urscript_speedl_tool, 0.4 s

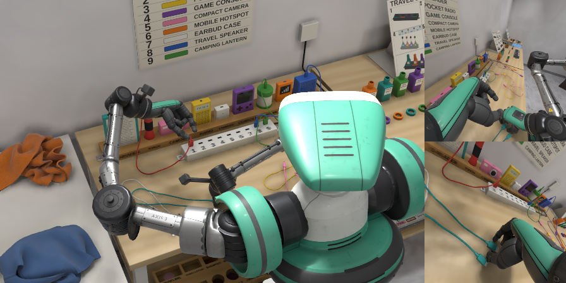R 20 1309 1185, -1 100 1, 4 -1 100, 14, tips 15 26 125, 15 67 126, 6 43 74, -10 40 66, -21 39 60. L -58 1085 1233, 63 68 -37, -51 1 -86, 10, tips 15 -28 125, 15 -64 126, 6 -43 74, -10 -40 66, -21 -39 59. Base. Camera 1324, 0 67 74, 100 -1 0

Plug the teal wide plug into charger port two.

speedl(in_tool([0.000, 0.000, -0.001, 0.00, 0.00, 0.00]), a=5) # right
rq_move(236) # right
set_thumb([0.000, 0.013, 0.000]) # right
set_index([-0.001, -0.012, -0.001]) # right
set_middle([0.000, 0.000, 0.000]) # right
set_ring([0.000, 0.000, 0.000]) # right
set_little([0.000, 0.000, 0.000]) # right
speedl(in_tool([0.000, 0.000, 0.000, 0.00, 0.00, 0.00]), a=5) # left
rq_move(227) # left
set_thumb([0.000, 0.000, 0.000]) # left
set_index([0.000, 0.000, 0.000]) # left
set_middle([0.000, 0.000, 0.000]) # left
set_ring([0.000, 0.000, 0.000]) # left
set_little([0.000, 0.000, 0.000]) # left
set_base([0.000, 0.000, 0.000])
